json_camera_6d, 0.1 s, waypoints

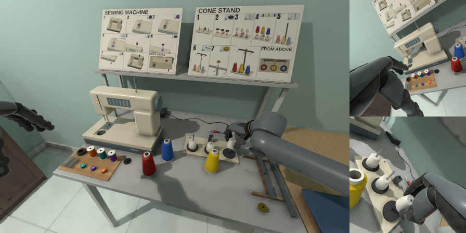R 260 116 611, 9 76 65, -29 -60 74, 29, tips 16 23 123, 25 68 125, 6 67 124, -14 43 57. L -315 59 286, 4 79 61, 13 60 -79, 96, tips 17 13 122, 29 -106 123, 6 -107 125, -18 -107 121. Base. Head -3 34. Camera 528, 0 -83 -56
{"right": {"position": [0.260, 0.116, 0.611], "rotation": [-0.954, 0.250, -0.167, -0.289, -0.603, 0.744], "gripper": 0.029, "thumb": [0.016, 0.023, 0.123], "index": [0.025, 0.068, 0.125], "middle": [0.006, 0.067, 0.124], "ring": [-0.014, 0.043, 0.057]}, "left": {"position": [-0.315, 0.059, 0.286], "rotation": [0.991, -0.109, 0.077, 0.127, 0.597, -0.792], "gripper": 0.096, "thumb": [0.017, 0.013, 0.122], "index": [0.029, -0.106, 0.123], "middle": [0.006, -0.107, 0.125], "ring": [-0.018, -0.107, 0.121]}, "base": [0.000, 0.000, 0.000], "head": [-0.054, 0.593]}

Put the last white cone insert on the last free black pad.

{"right": {"position": [0.260, 0.147, 0.631], "rotation": [-0.955, 0.248, -0.166, -0.286, -0.604, 0.744], "gripper": 0.014, "thumb": [0.018, 0.038, 0.119], "index": [0.025, 0.059, 0.123], "middle": [0.006, 0.060, 0.122], "ring": [-0.013, 0.042, 0.057]}, "left": {"position": [-0.316, 0.060, 0.286], "rotation": [0.990, -0.112, 0.081, 0.132, 0.597, -0.791], "gripper": 0.096, "thumb": [0.017, 0.013, 0.122], "index": [0.029, -0.106, 0.123], "middle": [0.006, -0.107, 0.125], "ring": [-0.018, -0.107, 0.121]}, "base": [0.000, 0.000, 0.000], "head": [-0.058, 0.595]}
